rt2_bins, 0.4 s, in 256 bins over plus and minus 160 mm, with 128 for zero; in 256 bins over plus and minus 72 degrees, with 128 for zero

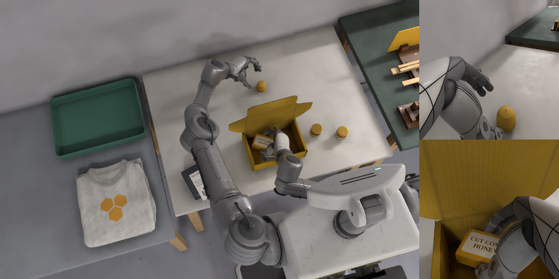R 495 29 50, 37 38 -85, 81 -58 9, 52, tips 13 15 134, 26 83 135, 7 83 135, -11 46 60. L 768 -7 92, -26 -43 -86, -76 64 -9, 65, tips 12 -10 134, 25 -91 136, 7 -92 135, -11 -43 71. Base. Camera -37 299 1561, 37 -4 -93, -26 -96 -6

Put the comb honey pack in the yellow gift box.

0 128 129 110 128 128 128 163 128 120 129 128 131 128 128 132 129 128 128 128 128 128 128 128 128 128 94 128 128 128 128 128 128 128 128 128 128 128 128 128 128 128
